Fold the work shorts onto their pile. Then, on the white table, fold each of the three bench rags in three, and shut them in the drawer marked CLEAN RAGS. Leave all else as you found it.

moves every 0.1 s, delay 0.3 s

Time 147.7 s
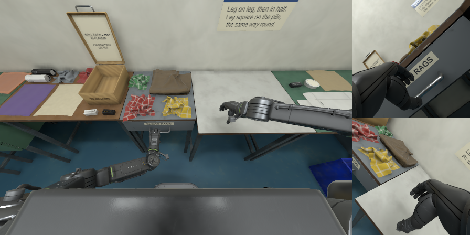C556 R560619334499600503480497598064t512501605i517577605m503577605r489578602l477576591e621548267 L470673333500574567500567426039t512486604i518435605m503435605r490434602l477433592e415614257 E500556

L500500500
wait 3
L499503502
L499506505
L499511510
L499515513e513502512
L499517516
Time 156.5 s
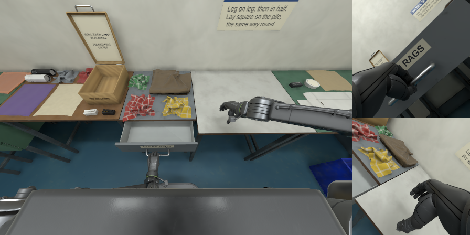C556 R560619333499600503480497598064t512501605i517577605m503577605r489578602l477576591e622548266 L470684300500574568499568426000t514461602i518453604m504455603r490452602l477447592e415617241 E500556

L500498468
L500498471
L500498476
L500498483
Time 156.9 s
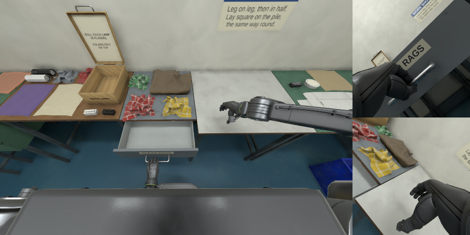C556 R560619334499600503480497598064t512501605i517577605m503577605r489578602l477576591e622548266 L470684291500573568499568427000t514461602i518453604m504455603r490452602l477447592e414617236 E500556

L500498489
hold
hold
hold
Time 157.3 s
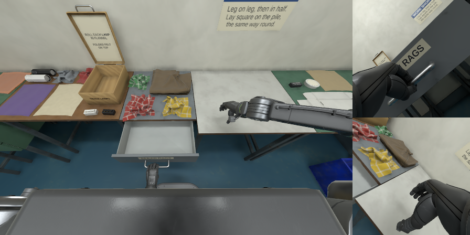C556 R560619334499600503480497598064t512501605i517577605m503577605r489578602l477576591e622548267 L470684285500574568499568427000t514460602i518453604m504456603r490453602l477447592e414617234 E500556

hold
L500497497
L500497495
L500497492499499499500
L500497491498499499500e498498491
L500497490e498498489
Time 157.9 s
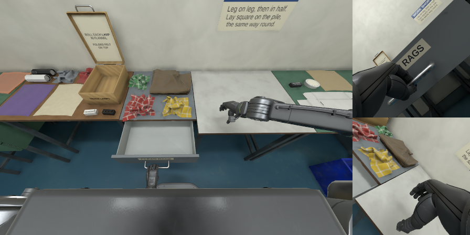C556 R560619334499600503480497598064t512501605i517577605m503577605r489578602l477576591e622548267 L470684284500574568499568426000t514460602i518453604m504456603r490453602l477447592e414617233 E500556

L500497490498500500500e498498488
L500497490498500500500e498498489
L500497490e498498489
L500497490498499499500e498498490
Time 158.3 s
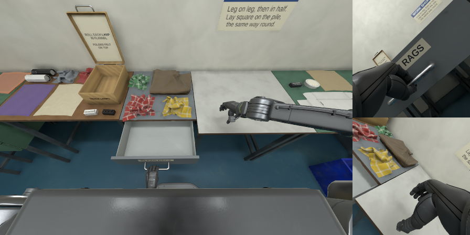C556 R560619334499600503480497598064t512501605i517577605m503577605r489578602l477576591e622548267 L470684282500575566499566425000t514460602i518453604m504456603r490453602l477447592e414617231 E500556

L500497490498499499500e498498490
L500497490e498497490
L500497490498500499500e498497490
L500497490e498497490
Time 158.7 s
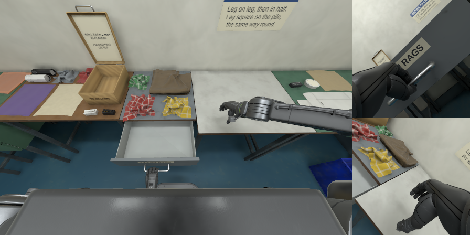C556 R560619334499600503480497598064t512501605i517577605m503577605r489578602l477576591e622548267 L470684279500576564499564424000t514460602i518454604m504456603r490453602l477447592e413617228 E500556

L500497490498500499500e498497490
L500496491498499499500e498498490
L500496491498499499500e498497490
L500496490498499499500e498497490
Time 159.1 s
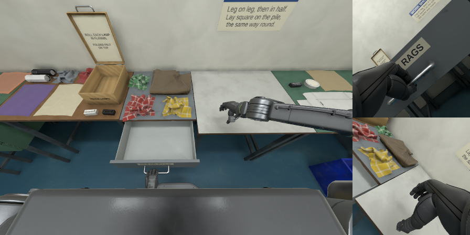C556 R560620334499600503480497598064t512501605i517577605m503577605r489578602l477576591e622548267 L470684277500578563499563422000t514460602i518454604m504456603r490453602l477447592e413616225 E500556

L500496490498500499500e498497489
L500496490498500500500e498497489
L500496490e499497489
L500496490498499499500e499497490
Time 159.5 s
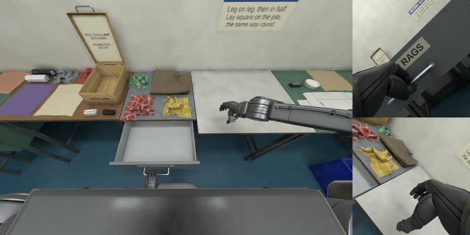C556 R560619334499600503480497598064t512501605i517577605m503577605r489578602l477576591e622548267 L470684274500579561499561421000t514460602i518454604m504456603r490453602l477447592e413615222 E500556

L500496490498499499500e499497490
L500496490498499499500e499497490
L500496490e499497489
L500496490498500499500e499496489
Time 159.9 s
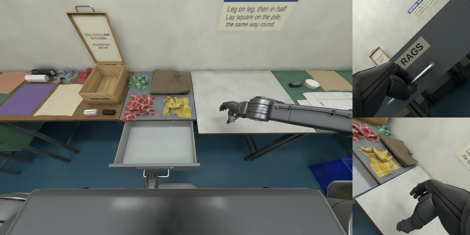C556 R560619334499600503480497598064t512501605i517577605m503577605r489578602l477576591e621548267 L470684272500581559499559419000t514460602i518454604m504456603r490453602l477447592e412615219 E500556

L501496490498500499500e499496489
L500496490e499496490
L500496490498499500500e499497490
L501496490498499500500e499496490
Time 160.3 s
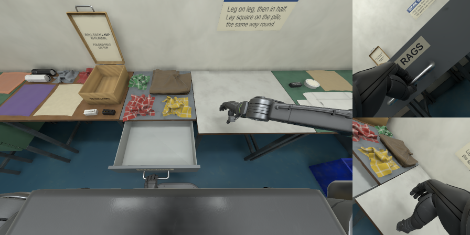C556 R560619334499600503480497598064t512501605i517577605m503577605r489578602l477576591e621548267 L470684270501582557499557418000t514460602i518454604m504456603r490453602l477447592e412614216 E500556

L501496490498499499500e499496489
L500496491e499496491
L500496493499500499500
hold
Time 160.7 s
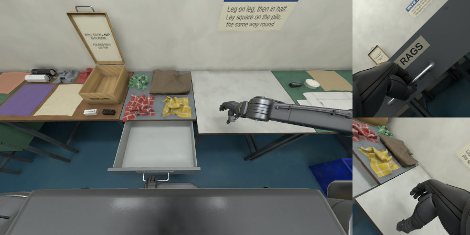C556 R560619334499600503480497598064t512501605i517577605m503577605r489578602l477576591e622548267 L470684267500583556499556417000t514460602i518454604m504456603r490453602l477447592e413613213 E500556

hold
hold
L500500499500500500500
hold
hold
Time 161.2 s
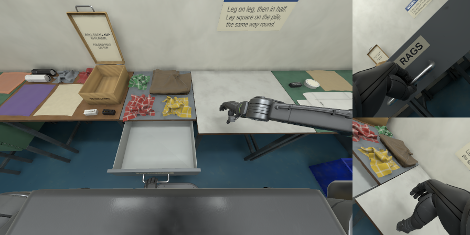C556 R560619334499600503480497598064t512501605i517577605m503577605r489578602l477576591e622548267 L470684266501584555499555416000t514460602i518454604m504456603r490453602l477447592e412612212 E500556

Lt506468477m500506497l501504499
Rt500501500i500498500m500499500l500499500 Lt505471480i499518491
Rt500506500i500492500m500493500r500494500l500493500 Lt502486493i499508497m500502499r500501500l500502500
Rt500512500i500487500m500488500r500489500l499489500 Lt500501500i500499500m500499500r500499500l499500500
Rt500511500i500487500m500488500r500489500 Lt500502500i501498500m500498500l500499500
Rt500511500i500493500m500489500r500488500l499498499 Lt500502499i501498500m500498500r500498500l500498500
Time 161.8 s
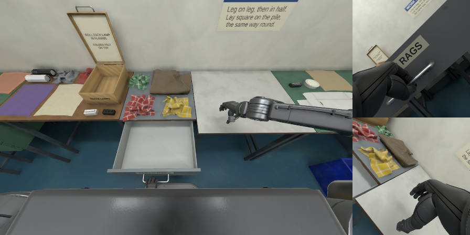C556 R560620334499600503480497598063t512501605i517576605m503577605r489578602l478574592e621548267 L470685266501584555499555416000t513459601i517454604m504457603r490454601l477447592e413613213 E500556

Rt500505500i500495500m500495500r500495500l500497500 Lt500502499i500498500m500498500r500497500l500497500
Ri500497500m500496500r500495500 Lt500503500i500497500m500496500r500496500l500496500
Rt500501500i500499500m500499500 L499499499t500514502i500490500m500487501r500490500l500492500
Rt501513497i500494499m500496499 Lt500517503i500488501m500484502r500490500l500492500
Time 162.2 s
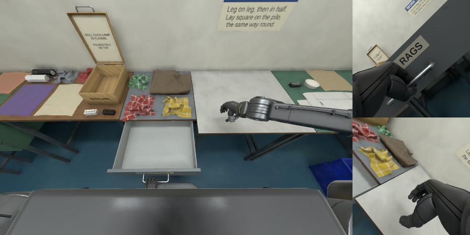C556 R560620334499600503480497598036t513514605i517563605m503563605r489564603l477565591e621548267 L470684266501584555499555416000t513463601i518451604m504454603r490452602l477445592e413613212 E500556

Rt500503500i500499500m500499500 Lt500515502i500491501m500489502r500491500l500495500
Rt501511498i500494499m500497499 Lt500509501
Rt500496501i500502501m500501501
hold
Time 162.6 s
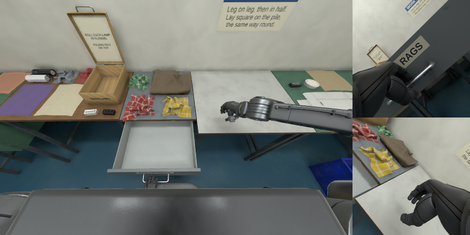C556 R560619334499600503480497598025t513521604i517559605m503559605r489561602l477562592e621548267 L470684266501584555499555416023t513476604i518441605m504441604r490442602l477437592e412613213 E500556

Rt499494501
Rm500501500 Lt500501500
hold
hold
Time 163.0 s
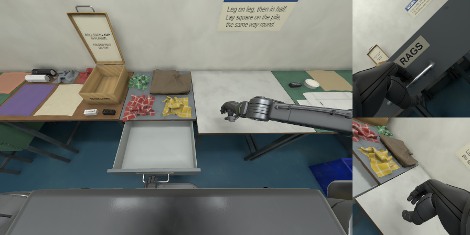C556 R560619334499600503480497598027t513520604i517559606m503560606r489561602l477562592e621548267 L470684266501584555499555416031t513482604i518439605m504439605r490438602l477436592e412613213 E500556

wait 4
L500493495500499500500
L500483489499499499500e496491483
L500470486498499499500e489484477
L499458487498500500500
L499448494498502500500
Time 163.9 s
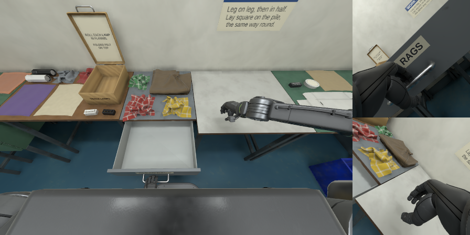C556 R560619334499600503480497598029t513519604i517560606m503560605r489561602l477562592e621548267 L470683266500584555500555416031t513483604i518439605m504439605r490438602l477436592e412612211 E500556

L499441502498504500500
L499441511498506500500
L499446516498507500500
R497500499500497500500 L500456523496508501500
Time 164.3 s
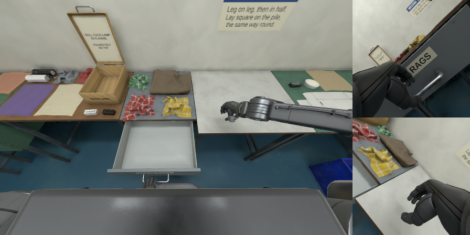C556 R560619334499600503480497598029t513519604i517560606m503560605r489561602l477562592e621548267 L470670262501585552499552415031t513483604i518439605m504439605r490438602l477436592e405605205 E500556

R494501498500493500500 L500466531494510501500
R488503496500490500500 L502474543493511501500
R483505494499488500500 L505480552492512501500e488506537
R477507493499487499500 L506482560492512501500e492510547
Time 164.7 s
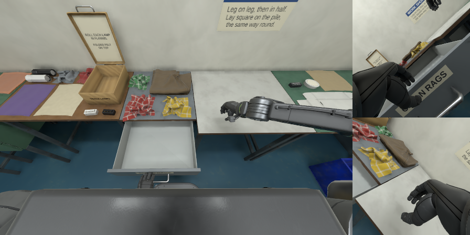C556 R560620334499600503478497598029t513519604i517560606m503560605r489561602l477562592e621548267 L470654268504588548493548413031t513483604i518439605m504439605r490438602l477436592e398600208 E500556

R474507492499487500500 L507484564492512501500e494512554
R472508492500487500500 L507484563492512501500e495509558
R471508492500487500500 L506484560491512502500e496505560
R472508492500488500500 L505484553491513503500e495499561
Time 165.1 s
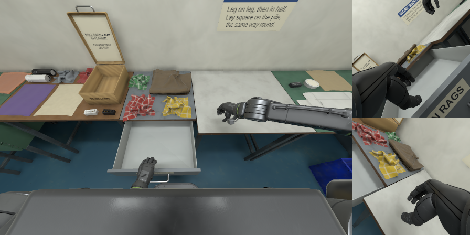C556 R555621332499600502466498594029t513519604i517560606m503560605r489561602l477562592e620548271 L472648284508592539481540410031t513483604i518439605m504439605r490438602l477436592e394602221 E500556

R473507492499488500500 L504483547490515504500
R474507492499488500500 L503483542489516505500
R474507493499488500500 L502482539489517506500
R474508493500488499500 L502482536489518506500
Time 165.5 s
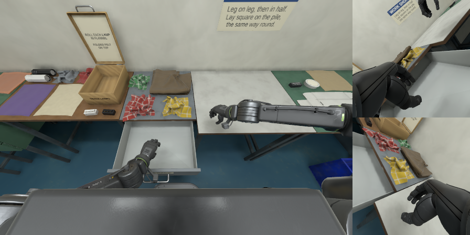C556 R546624330499600502453498588029t513519604i517560606m503560605r489561602l477562592e617549276 L474644303510595529468531410031t513483604i518439605m504439605r490438602l477436592e393603240 E500556

R474508493500488500500 L502482534489518506500
R473508493500488500500 L502482531489518506500
R473508494499488500500e483500521 L502482529489517506500
R476507495499489500500e483498520 L501484523490515505500
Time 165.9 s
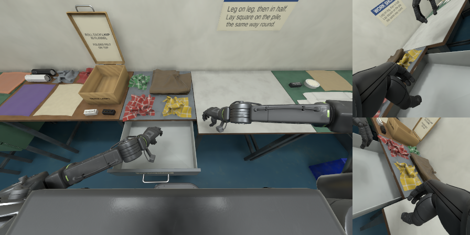C556 R538627328500600501442499581029t513519604i517560606m503560605r489561602l477562592e613550282 L475639315507599516449517415031t513483604i518439605m504439605r490438602l477436592e392598257 E500556

R480506495500491500500 L501487517492512504500
R487504496500494500500 L501491510495508503500
R493502497 L501494504497505501500
L500497501
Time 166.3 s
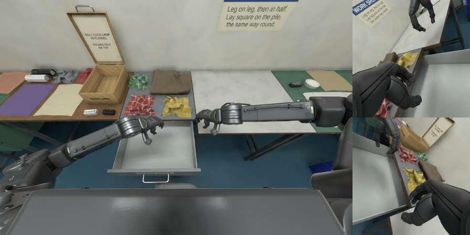C556 R529630326500600500432500573029t513519604i517560606m503560605r489561602l477562592e608550287 L475634324502600503434504425031t513483604i518439605m504439605r490438602l477436592e393592269 E500556

hold
L499500499500500500500
L500500499
hold
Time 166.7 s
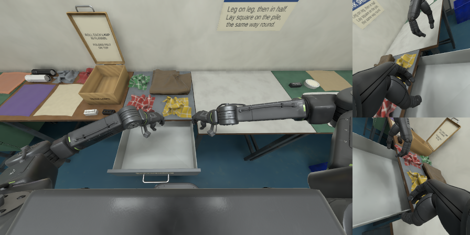C556 R527630326500600500429500571029t513519604i517560606m503560605r489561602l477562592e607551289 L475632325500600500430500429031t513483604i518439605m504439605r490438602l477436592e394591272 E500556

B505500500
B516499500
B530498500
B539497500
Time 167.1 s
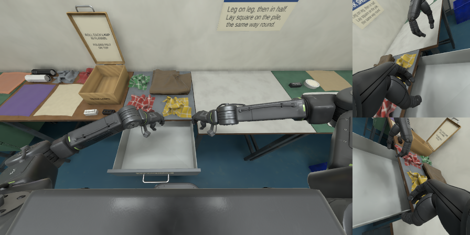C556 R527630326500600500429500571029t513519604i517560606m503560605r489561602l477562592e607551289 L475632326500600500430500429031t513483604i518439605m504439605r490438602l477436592e394591273 E500556

R500502504 B542497500
L500500501 B538497500
B527498500
B513499500
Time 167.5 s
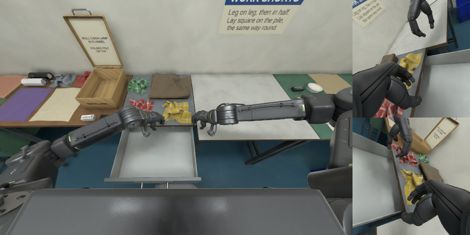C556 R527631326500600500429500571029t513519604i517560606m503560605r489561602l477562592e607551288 L475633326500600499430500429031t513483604i518439605m504439605r490438602l477436592e394591272 E500556

hold
hold
hold
hold
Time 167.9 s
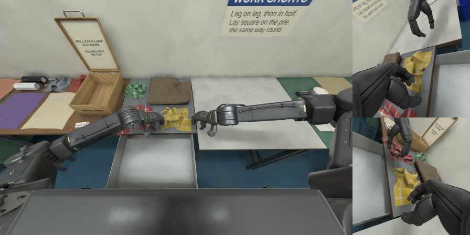C556 R527630324500600500429500570029t512519604i517560606m503560605r489561602l477562592e607551287 L475632324500600500430500429031t513483604i518439605m504439605r490438602l477436592e393590270 E500556

hold
hold
hold
hold
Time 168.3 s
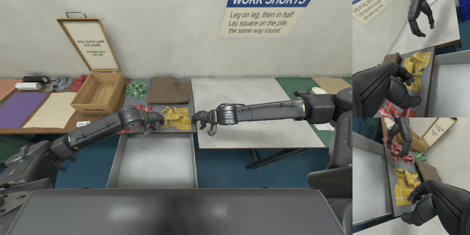C556 R527631326500600500429500571029t512519604i517560606m503560605r489561602l477562592e607551289 L475632325500600500430500429031t513483604i518439605m504439605r490438602l477436592e394591272 E500556

hold
hold
R496501503 L503501504500503500500
R491503507 L507502509500507500500
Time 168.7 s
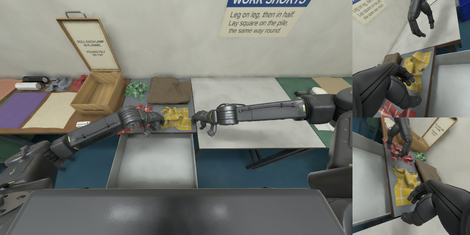C556 R527630326500600500429500571029t512519604i517560606m503560605r489561602l477562592e607551289 L475632325500600500430500429031t513483604i518439605m504439605r490438602l477436592e394591272 E500556

R485508512 L511505516500513500500
R481513516 L514509521500517500500
R480517517 L515513522501520500500
R482519515 L514516520501521500500
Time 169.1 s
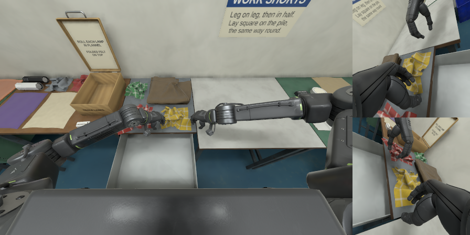C556 R525631328500600500429500571029t512519604i517560606m503560605r489561602l477562592e604552291 L477633328500600499425500433031t513483604i518439605m504439605r490438602l477436592e395591274 E500556

R486522511 L511519515501522500500
R490524508 L508521511501521500500
R494527505 L505525506501516500500
R497528502 L502527503500510500500
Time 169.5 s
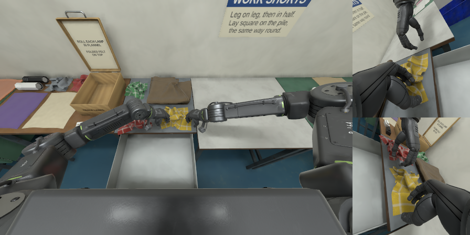C556 R519638333500600500429500570029t512519604i517560606m503560605r489561602l477562592e598556296 L481638334500600499412499452031t513483604i518439605m504439605r490438602l477436592e401591280 E500556

R499527500 L500526500
R500522498 L500522499500502500500
R500514498 L500514499
L500507499
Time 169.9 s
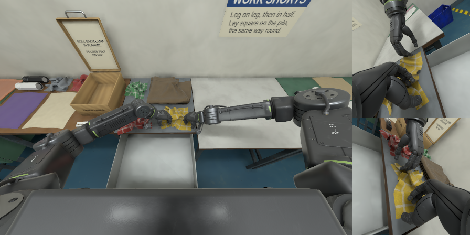C556 R518646334500600500429500570029t512519604i517560606m503560605r489561602l477562592e595563297 L483646336500600500406500465031t513483604i518439605m504439605r490438602l477436592e404592282 E500556

hold
hold
hold
hold
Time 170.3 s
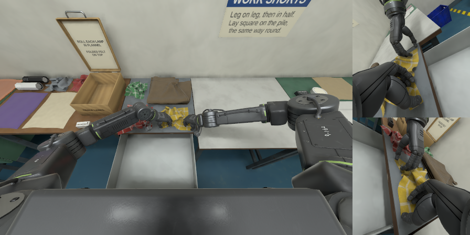C556 R518650334500600500429500571029t512519604i517560606m503560605r489561602l477562592e594565297 L483650336500600500406500466031t513483604i518439605m504439605r490438602l477436592e405594282 E500556

R500501499 L500500499
R500502499 L500501499
R500502499 L500502499
R500502499 L500503499
R500503499 L500503499
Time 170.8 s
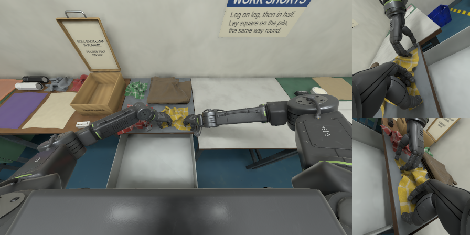C556 R518650334500600500429500571029t512519604i517560606m503560605r489561602l477562592e594566297 L483650336500600500406500466031t513483604i518439605m504439605r490438602l477436592e405594282 E500556

R500503499 L500503499
R500503499 L500503499r500500501
R500503499 L500503499
R500503499 L500503499
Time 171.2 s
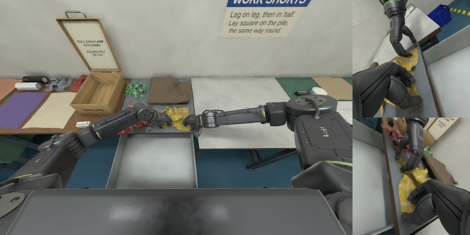C556 R518651334500600500429500571029t512519604i517560606m503560605r489561602l477562592e594567297 L483651336500600500406500466031t513483604i518439605m504439605r490438602l477436592e406594282 E500556

L500503499m499499500r499499500
hold
Lt500500501m499499501
Rt501500500i501501500 Lm500499501
